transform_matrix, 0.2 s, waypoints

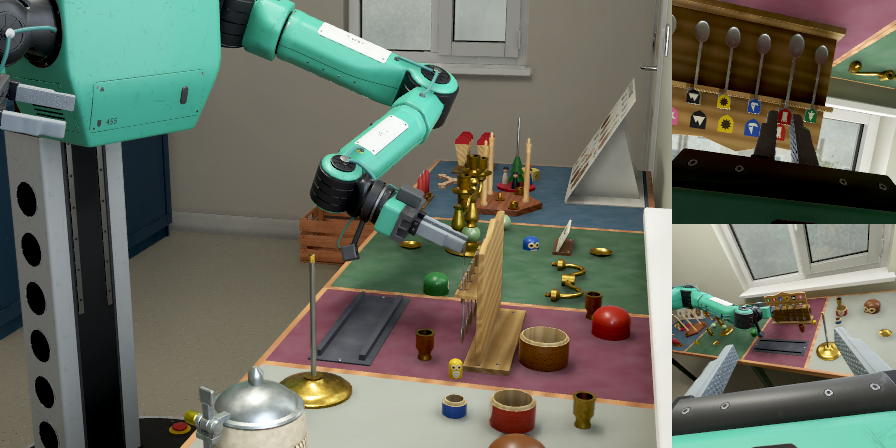R 369 -326 364, 62 76 -23, 75 -65 -12, 110. L 645 173 133, 84 39 -39, -42 91 0, 15. Camera 1446 -1033 566, -63 73 -27, 76 65 -1
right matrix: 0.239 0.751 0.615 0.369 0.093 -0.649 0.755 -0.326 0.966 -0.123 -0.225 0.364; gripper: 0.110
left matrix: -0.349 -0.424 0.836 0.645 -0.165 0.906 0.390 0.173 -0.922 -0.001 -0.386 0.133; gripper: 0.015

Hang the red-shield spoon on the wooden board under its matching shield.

right matrix: 0.241 0.742 0.626 0.369 0.090 -0.659 0.747 -0.326 0.966 -0.123 -0.226 0.364
left matrix: -0.357 -0.426 0.831 0.653 -0.172 0.905 0.390 0.176 -0.918 -0.004 -0.396 0.133; gripper: 0.009
